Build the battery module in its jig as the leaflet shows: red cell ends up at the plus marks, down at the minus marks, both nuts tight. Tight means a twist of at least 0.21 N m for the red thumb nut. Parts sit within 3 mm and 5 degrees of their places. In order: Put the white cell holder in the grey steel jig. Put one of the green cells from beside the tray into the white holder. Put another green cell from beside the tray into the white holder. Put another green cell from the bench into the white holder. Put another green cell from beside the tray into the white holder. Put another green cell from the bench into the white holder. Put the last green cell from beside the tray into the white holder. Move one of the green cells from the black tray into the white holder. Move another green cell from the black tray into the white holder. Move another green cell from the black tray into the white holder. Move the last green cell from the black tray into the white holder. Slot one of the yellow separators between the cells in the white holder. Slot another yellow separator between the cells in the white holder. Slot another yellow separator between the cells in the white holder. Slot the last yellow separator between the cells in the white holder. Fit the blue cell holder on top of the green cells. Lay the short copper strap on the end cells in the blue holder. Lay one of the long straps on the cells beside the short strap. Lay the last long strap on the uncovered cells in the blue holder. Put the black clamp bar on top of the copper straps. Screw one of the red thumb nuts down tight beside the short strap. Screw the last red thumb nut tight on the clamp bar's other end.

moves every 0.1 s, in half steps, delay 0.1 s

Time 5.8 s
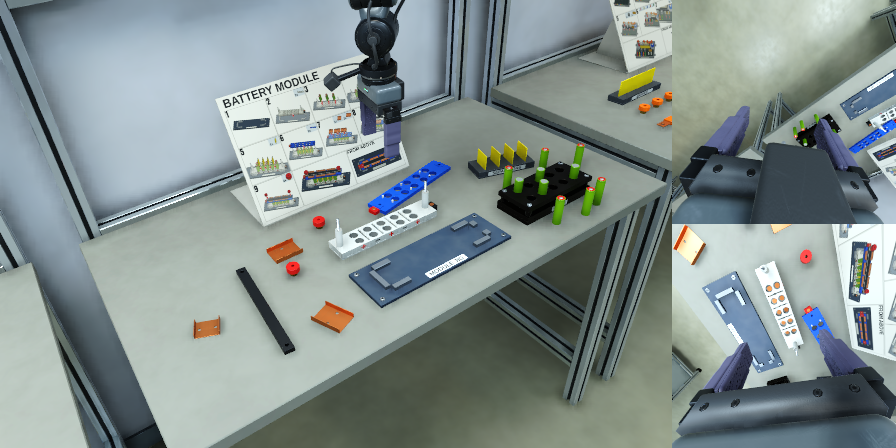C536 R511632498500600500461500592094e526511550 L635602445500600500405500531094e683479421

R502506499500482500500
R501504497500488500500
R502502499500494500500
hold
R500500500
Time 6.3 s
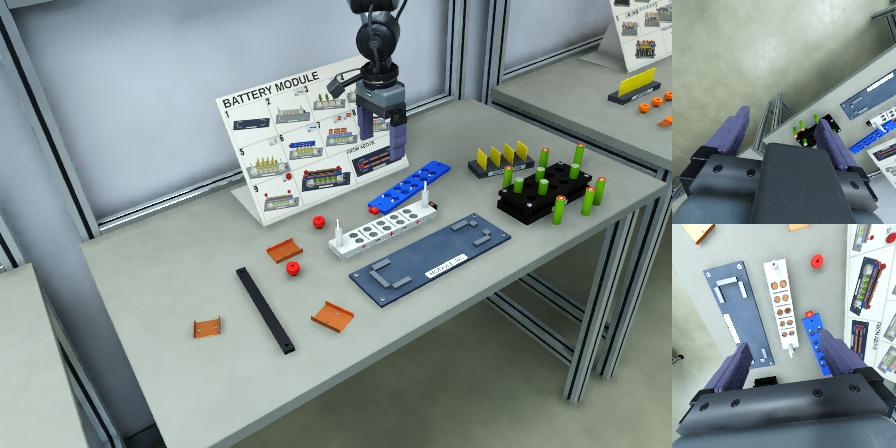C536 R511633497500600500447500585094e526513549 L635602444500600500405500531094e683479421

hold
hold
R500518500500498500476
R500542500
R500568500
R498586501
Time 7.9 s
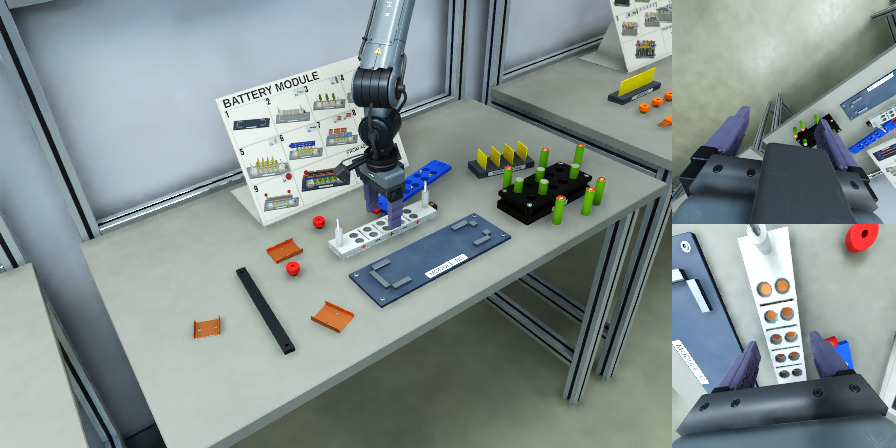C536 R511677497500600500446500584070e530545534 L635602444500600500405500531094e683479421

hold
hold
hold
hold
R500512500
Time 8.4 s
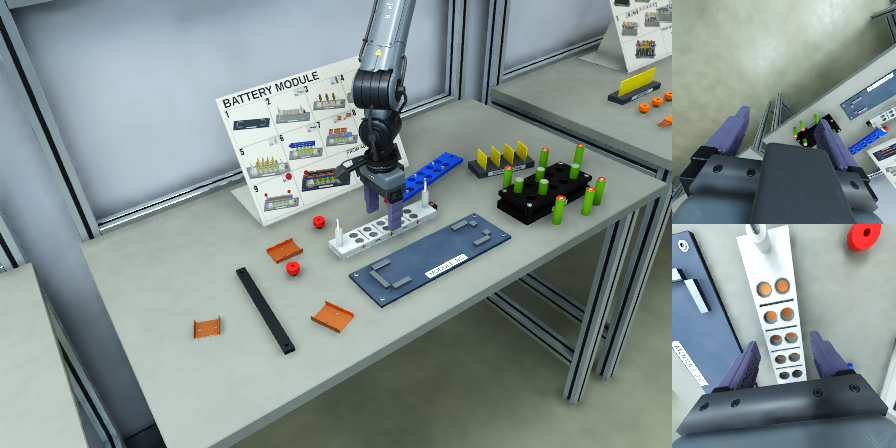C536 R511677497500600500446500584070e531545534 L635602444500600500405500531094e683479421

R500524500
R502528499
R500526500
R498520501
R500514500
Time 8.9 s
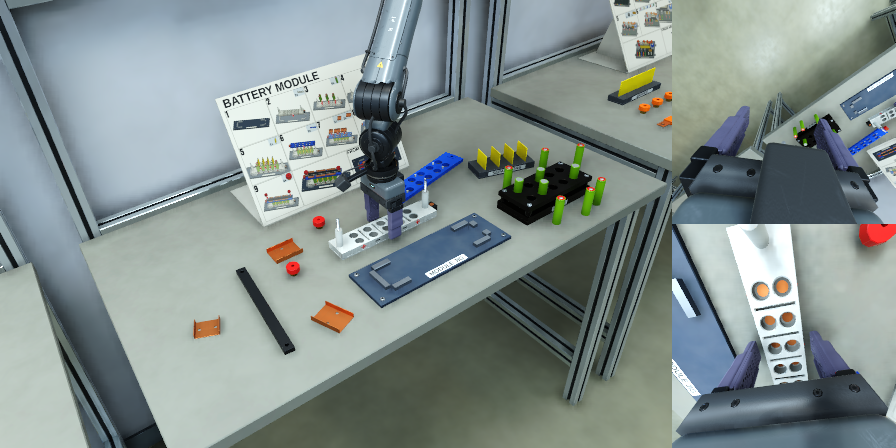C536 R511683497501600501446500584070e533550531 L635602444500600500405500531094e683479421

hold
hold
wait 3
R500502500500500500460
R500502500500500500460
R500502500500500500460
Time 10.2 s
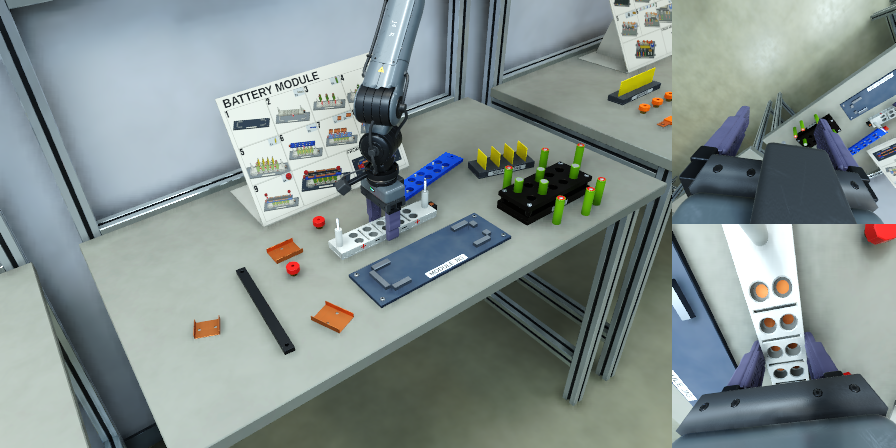C536 R511685497500600500446500584054e534552530 L635602444500600500405500531094e683479421

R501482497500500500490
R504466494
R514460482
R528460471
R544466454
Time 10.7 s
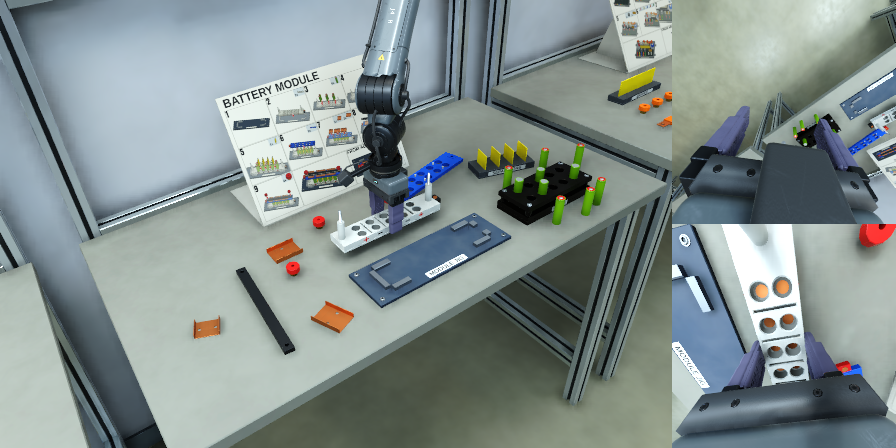C536 R514678494500600500446500584054e531547533 L635602445500600500405500531094e683479421

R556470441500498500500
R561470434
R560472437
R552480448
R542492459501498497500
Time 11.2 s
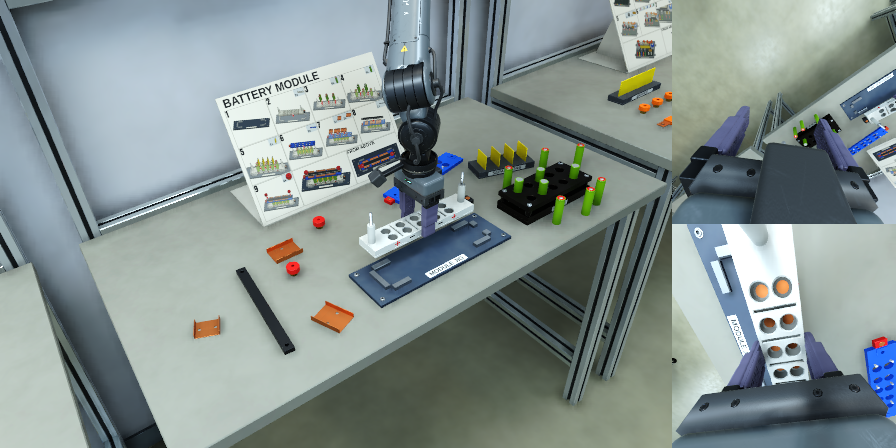C536 R529670478500600500446500584054e530546530 L635602444500600500405500531094e683479421

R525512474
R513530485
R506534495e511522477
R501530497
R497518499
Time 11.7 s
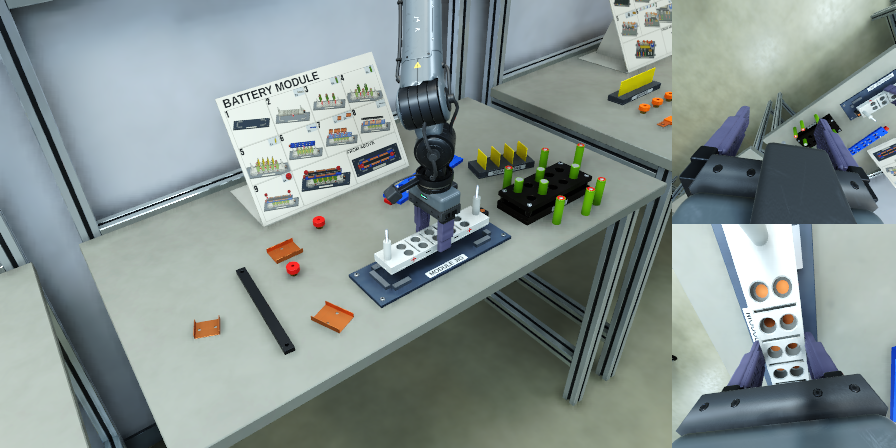C536 R535676473501600501445500583054e533551524 L635602445500600500405500531094e683479421

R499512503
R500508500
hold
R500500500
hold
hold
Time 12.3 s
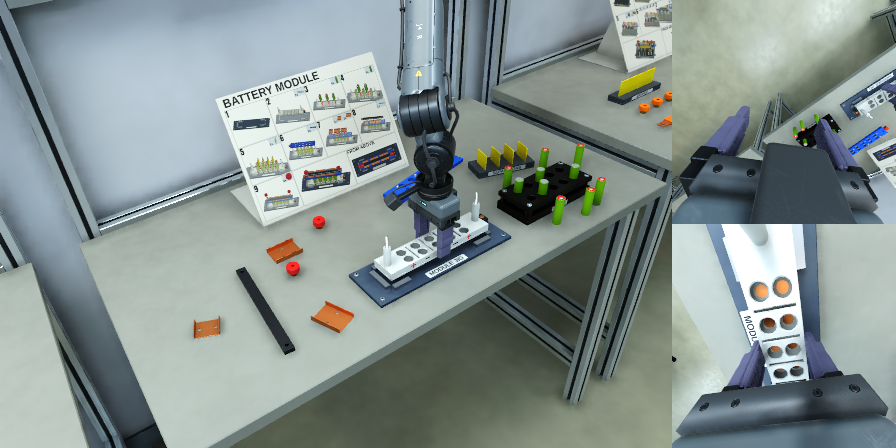C536 R535679473501600501445500583054e535553522 L635602444500600500405500531094e683479421

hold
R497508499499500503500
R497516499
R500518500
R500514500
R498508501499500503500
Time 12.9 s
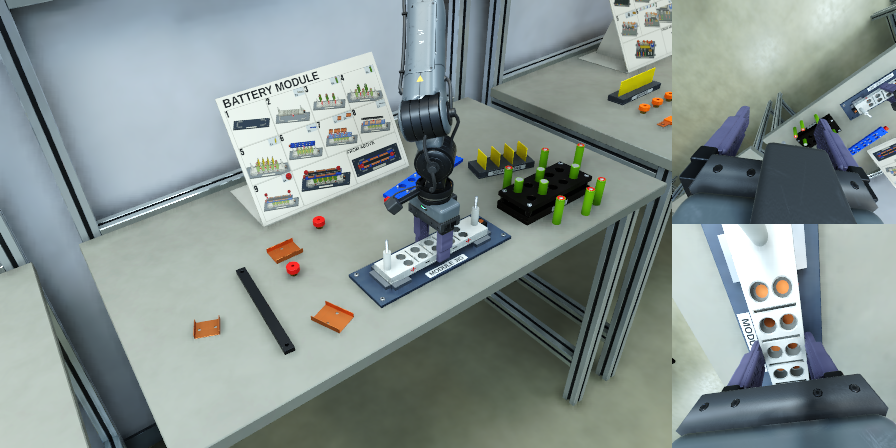C536 R534682473500600501445500584054e536555521 L635602444500600500405500531094e683479421

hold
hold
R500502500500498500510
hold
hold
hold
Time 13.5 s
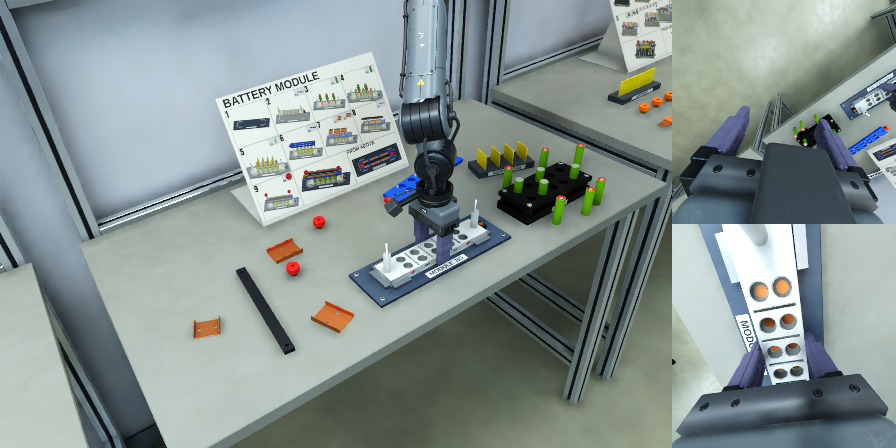C536 R534683473500600500445500584054e536556521 L635602444500600500405500531094e683479421

hold
R500500500
R500496500
R503480501500502500500
R508462503500504500500
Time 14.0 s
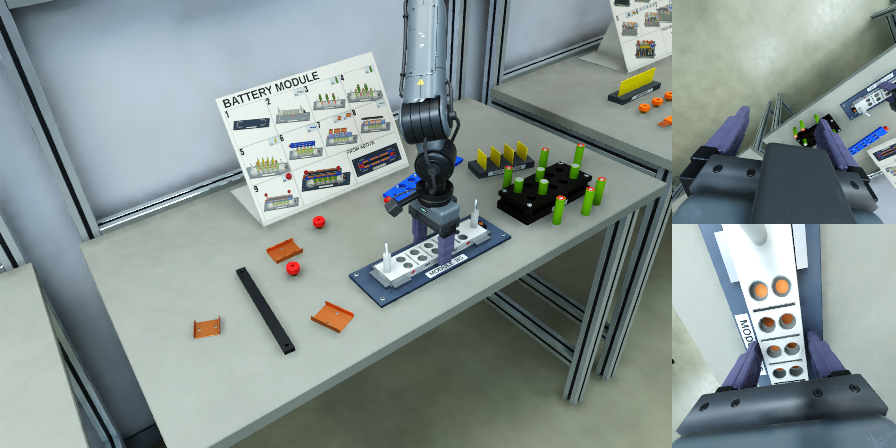C536 R534682473500600500445500583064e536556521 L635602444500600500405500531094e683479421

R522450509501512502500
R543446515500522500500
R561444519501530497500
R569444522502534499500
R571448523500536500500
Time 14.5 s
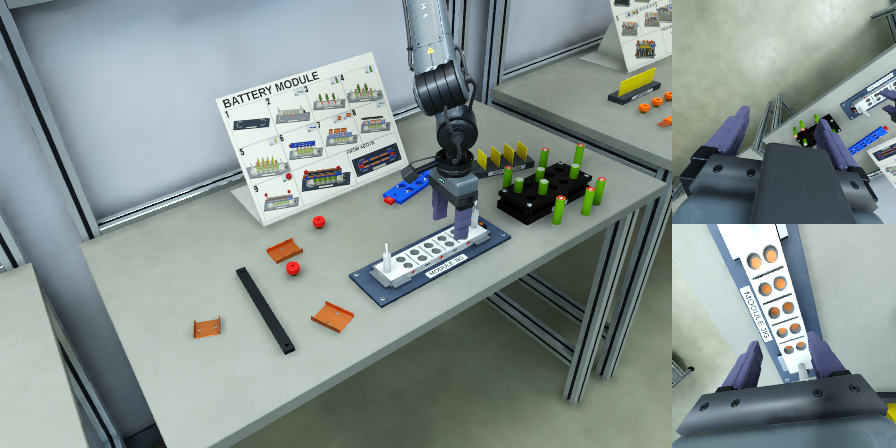C536 R545668476500600500462500592064e532548529 L635602445500600500405500531094e684479421

R574456524500536500500
R573474526500536500500
R574488524501538497500
R575496525501538497500
R574496524500536500500
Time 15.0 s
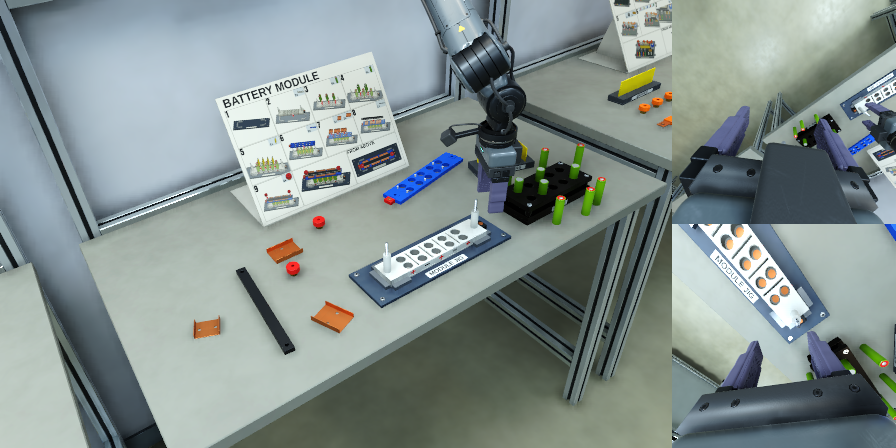C536 R566659483500600500497500600064e531546534 L635602445500600500405500531094e683479421

R574498524500536500500
R574498524499536498500
R572498525500536500500
R574496524500538500500e517530494
R574496524500536500500
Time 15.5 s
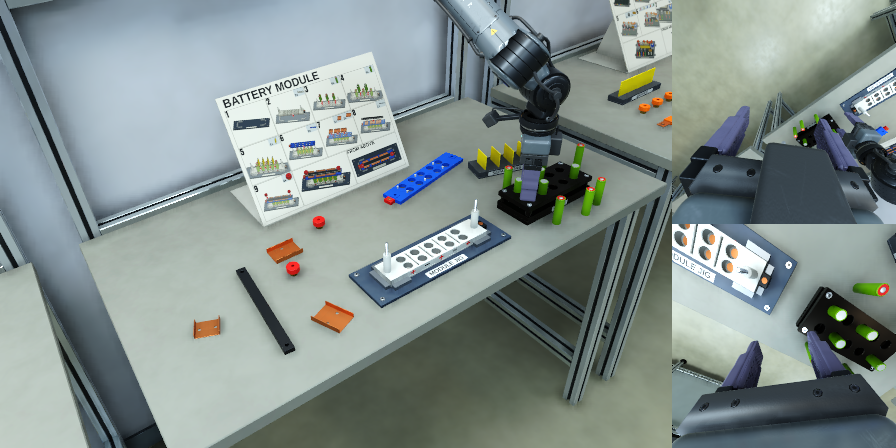C536 R586659490500600500532500595064e534552535 L635602445500600500405500531094e683479421

R570498524500536500500
R562504521499532498500
R550510515499524498500
R532522511500516500500
R519530506500508500500
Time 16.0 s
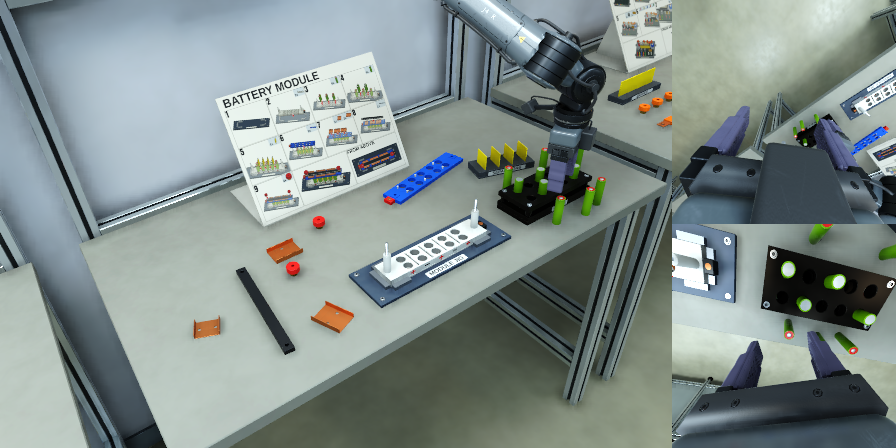C536 R603660496501600499558500582064e540561535 L635602444500600500405500531094e683479421

R506524504
R500516500
R499510498500500500500
R500506500
hold
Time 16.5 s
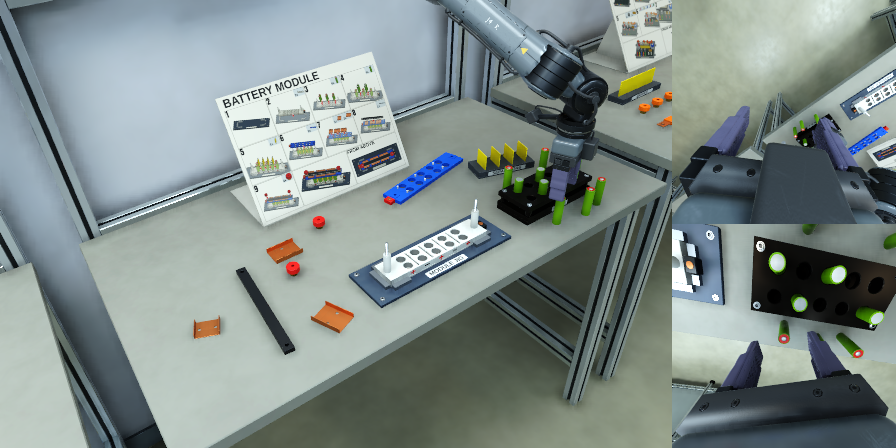C536 R604665496500600500560500580064e543564535 L635602444500600500405500531094e683479421

hold
hold
R500514500500500500464
R500528500
R501534502
R500534500
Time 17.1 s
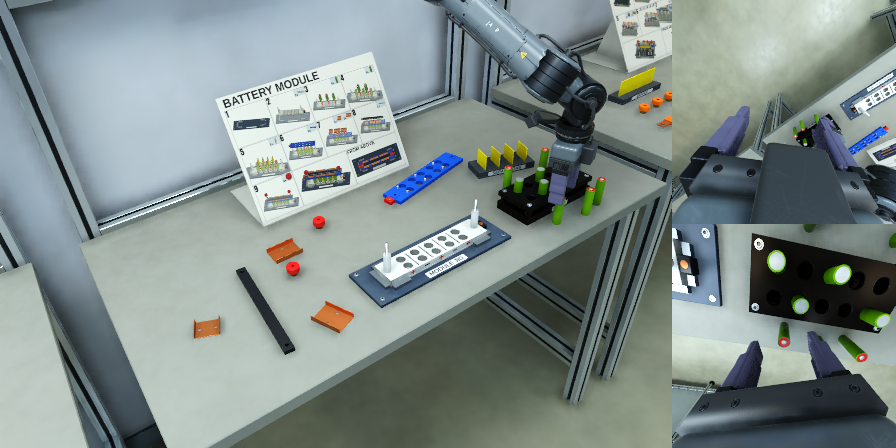C536 R604668496500600500560500580061e543565535 L635602444500600500405500531094e683479421

R500526500
R500514500
R500506500
R500502500
hold
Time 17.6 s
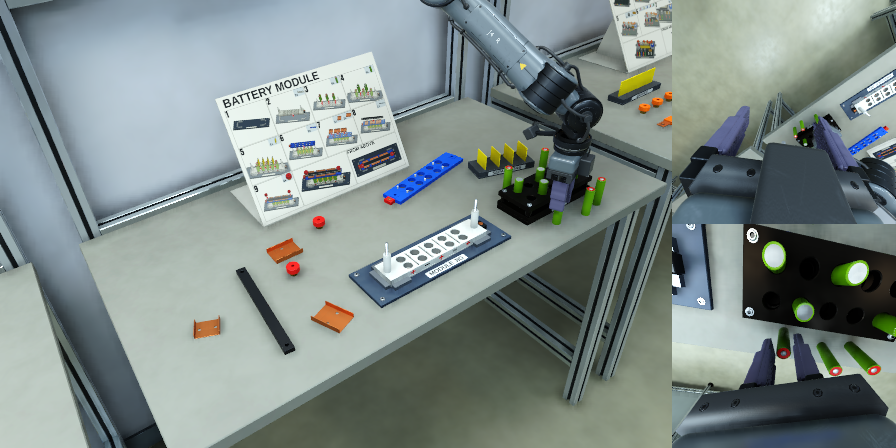C536 R604674496500600500560500580028e545567535 L635602444500600500405500531094e683479421

hold
R500500500500500500472
R500502500
hold
hold
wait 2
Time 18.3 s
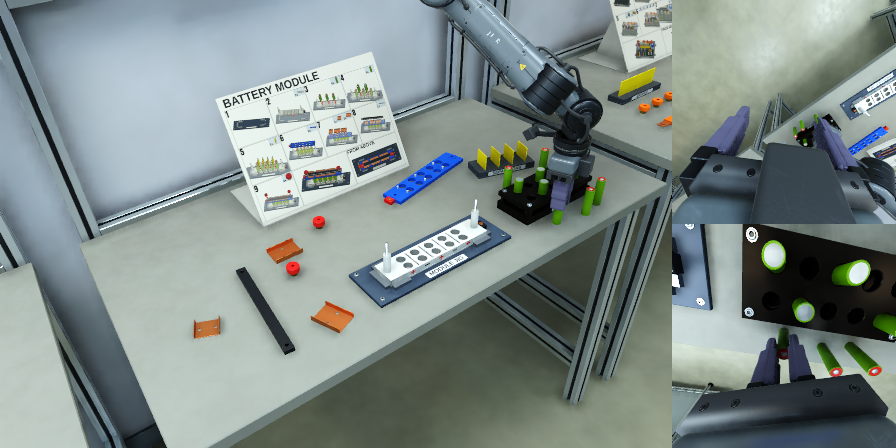C536 R604675496500600500560500580017e545567535 L635602444500600500405500531094e683479421

hold
R500496500
R497480499
R489466496500502500500
R472466489500504500500
R454472480500506500500
R431478469502508499500
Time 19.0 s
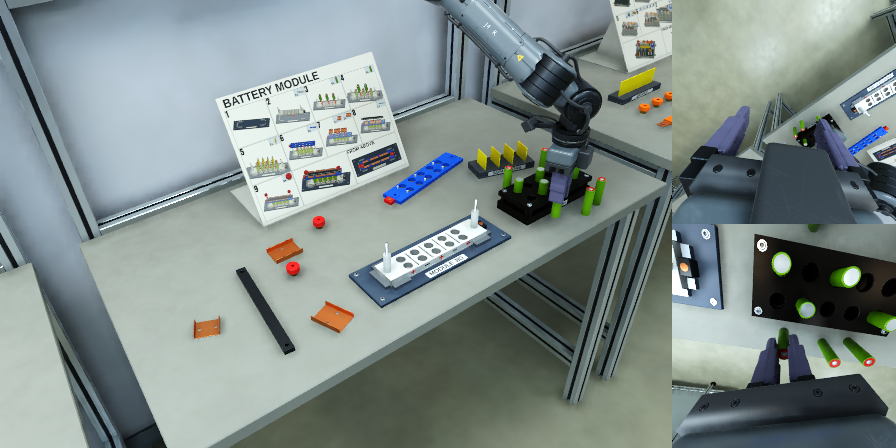C536 R601669495500600499561500579017e542564536 L635602445500600500405500531094e683479421

R413484463502510499500
R402486459500512500500
R402484459500512500500
R402484459500512500500
R403484457498510501500e479464488
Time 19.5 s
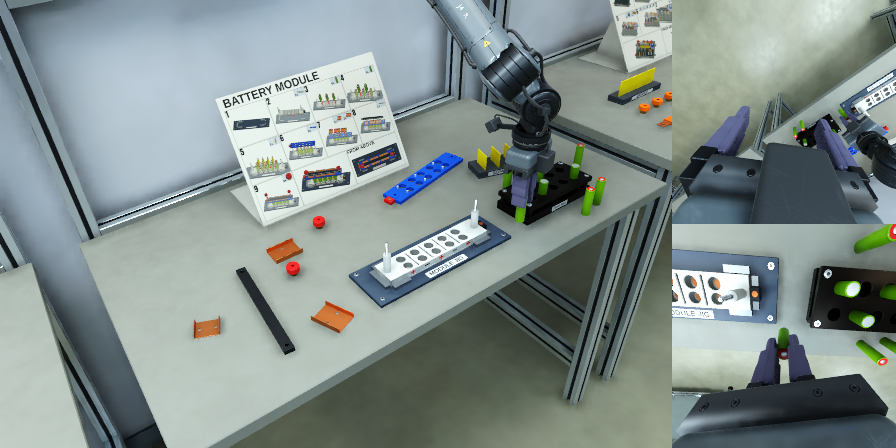C536 R578664485501600500569499573017e535554535 L635602445500600500405500531094e684479421

R404486458500510500500e482470486
R401484457500512500500
R402484459500512500500
R402486459501512502500
R403484457499512503500
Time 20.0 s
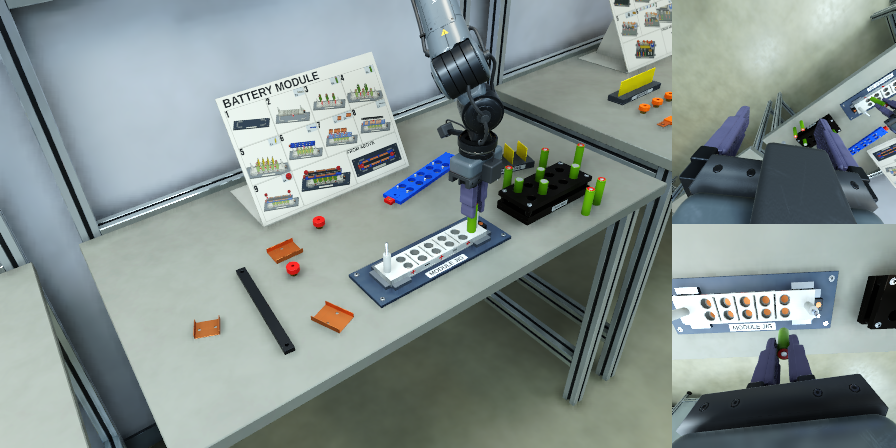C536 R551659474501600500576499565017e531547532 L635602444500600500405500531094e683479421

R406484459498512501500
R411488464500510500500
R421494467500510500500
R446508476
R466524485501504502500
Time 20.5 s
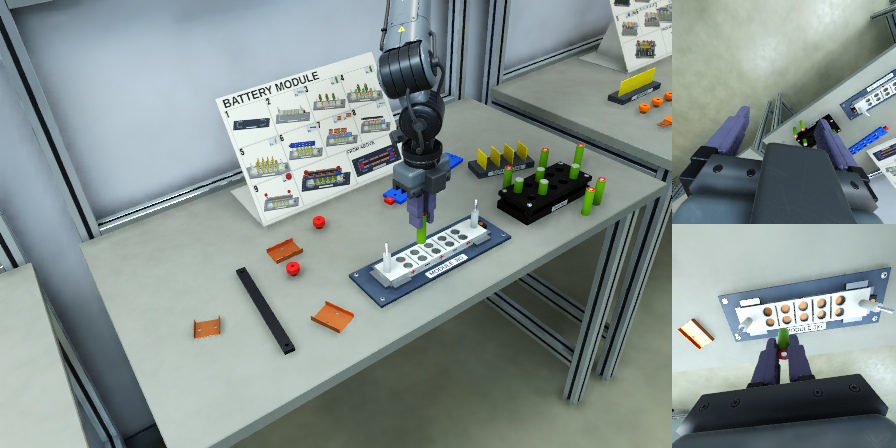C536 R525656463501600499583500556017e531547525 L635602444500600500405500531094e683479421

R486536494
R496538497
R498530501
R498518501
R500510500
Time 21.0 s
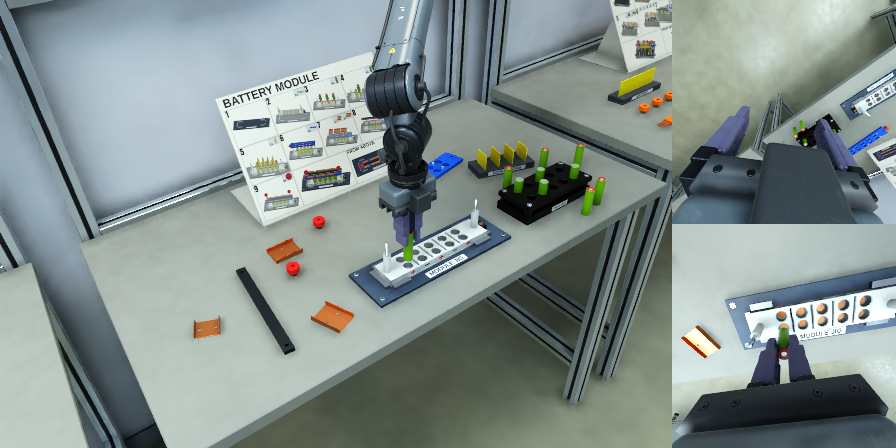C536 R521664461500600500584500555017e534552520 L635602444500600500405500531094e683479421

R503506501
R501504502
hold
hold
R500508500
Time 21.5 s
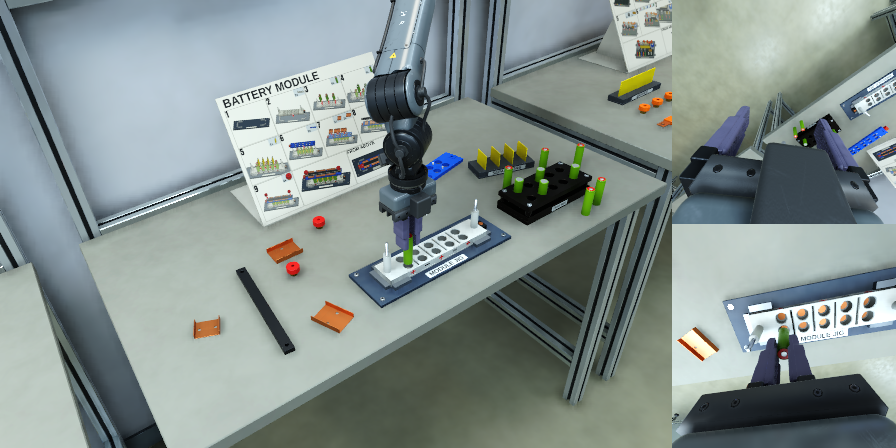C536 R521666461500600499584500555017e535553519 L635602444500600500405500531094e683479421

R498516501502500499500
R500518500
R500516500
R500516500
R500514500
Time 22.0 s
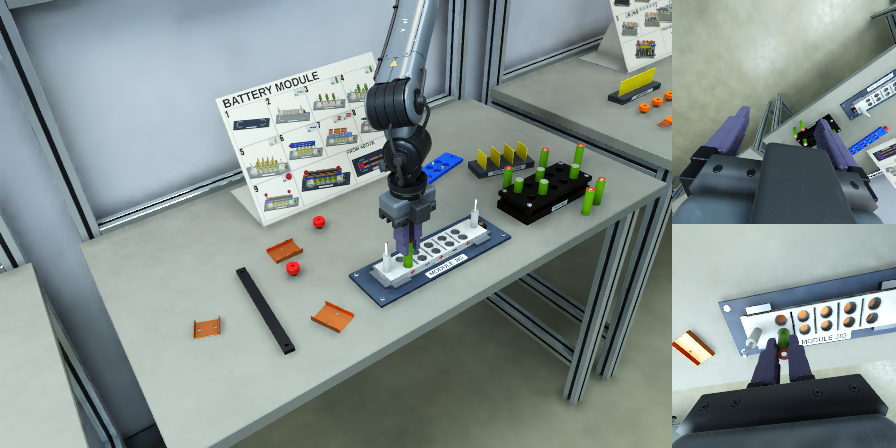C536 R521670461501600500584499555017e536555517 L635602444500600500405500531094e683479421

R500508500
hold
hold
R500502500500500500511
hold
hold
